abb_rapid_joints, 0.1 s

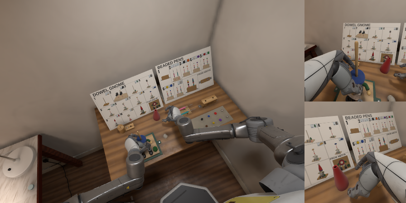R joints 17 38 -59 93 -22 -59 145, 624 -222 74, 51 40 -76, 62 -79 0, 42, tips 12 11 134, 16 91 135, 7 47 81, -11 44 72. L joints 52 39 -100 112 -7 -66 149, 548 5 147, 16 -51 -84, -95 -31 1, 34, tips 13 -16 134, 17 -84 136, 7 -49 67, -11 -46 60. Torso joints 893. Camera 239 44 983, 48 -24 -84, -56 -82 -9
T_ROB_R: MoveAbsJ [17.4,37.8,-59.2,93.1,-21.9,-59.0,145.4], vmax, fine, tool0;
T_ROB_R: g_MoveTo 42.0;
T_ROB_R: Set_thumb [12.0,10.5,133.7];
T_ROB_R: Set_index [16.1,90.6,135.0];
T_ROB_R: Set_middle [6.8,46.8,80.6];
T_ROB_R: Set_ring [-10.8,43.7,71.6];
T_ROB_L: MoveAbsJ [52.0,39.1,-100.2,111.7,-6.8,-65.7,149.2], vmax, fine, tool0;
T_ROB_L: g_MoveTo 34.4;
T_ROB_L: Set_thumb [12.8,-15.6,133.9];
T_ROB_L: Set_index [16.5,-83.6,135.6];
T_ROB_L: Set_middle [7.2,-48.7,67.4];
T_ROB_L: Set_ring [-10.8,-46.1,59.9];
Set_torso [892.8];

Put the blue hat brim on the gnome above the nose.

T_ROB_R: MoveAbsJ [21.0,33.3,-60.7,85.1,-21.9,-57.0,146.7], vmax, fine, tool0;
T_ROB_R: g_MoveTo 42.5;
T_ROB_R: Set_thumb [11.8,10.1,133.6];
T_ROB_R: Set_index [16.2,90.8,135.0];
T_ROB_R: Set_middle [6.8,46.8,80.7];
T_ROB_R: Set_ring [-10.8,43.7,72.0];
T_ROB_L: MoveAbsJ [52.1,39.1,-100.2,111.5,-6.7,-65.6,149.2], vmax, fine, tool0;
T_ROB_L: g_MoveTo 35.3;
T_ROB_L: Set_thumb [12.9,-15.2,133.3];
T_ROB_L: Set_index [16.6,-83.8,135.3];
T_ROB_L: Set_middle [7.2,-48.4,67.7];
T_ROB_L: Set_ring [-10.8,-45.9,60.3];
